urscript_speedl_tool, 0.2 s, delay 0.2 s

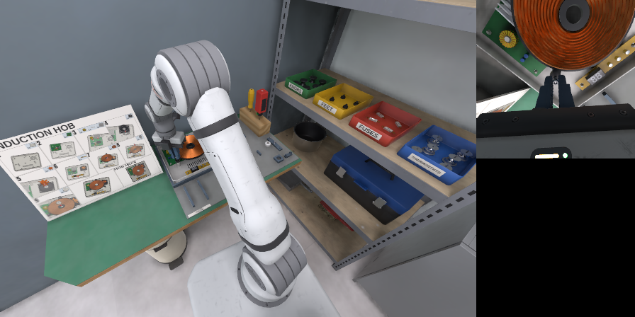R -265 573 525, 0 100 -1, 99 -1 -14, 8. Base. Camera 648, 0 75 66, 100 0 0

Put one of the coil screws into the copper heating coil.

speedl(in_tool([0.000, 0.000, 0.018, 0.00, 0.00, 0.00]), a=5)
rq_move(254)
set_base([0.000, 0.000, 0.00])
